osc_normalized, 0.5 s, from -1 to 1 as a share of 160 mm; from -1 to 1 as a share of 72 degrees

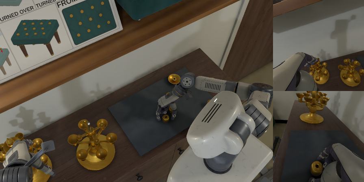R 413 -230 28, -34 28 -90, 64 77 0, 31, tips 15 15 124, 15 79 126, 7 44 74, -10 41 66, -21 39 59. L 400 361 521, 0 -34 -94, -100 0 0, 96, tips 15 12 123, 21 -106 124, 4 -106 125, -13 -107 122, -28 -104 102. Base. Camera -28 391 1351, 41 -39 -83, -68 -73 1

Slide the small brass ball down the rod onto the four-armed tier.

[0.000, 0.000, 0.000, 0.000, 0.000, 0.000, 0.53, 0.000, 0.041, 0.000, 0.000, -0.046, 0.000, 0.000, 0.000, 0.000, 0.000, 0.000, 0.000, 0.000, 0.000, 0.000, 0.000, 0.000, 0.000, 0.000, 0.000, 0.000, -1.00, 0.000, 0.000, 0.000, 0.000, 0.000, 0.000, 0.000, 0.000, 0.000, 0.000, 0.000, 0.000, 0.000, 0.000, 0.000, 0.000, 0.000, 0.000]
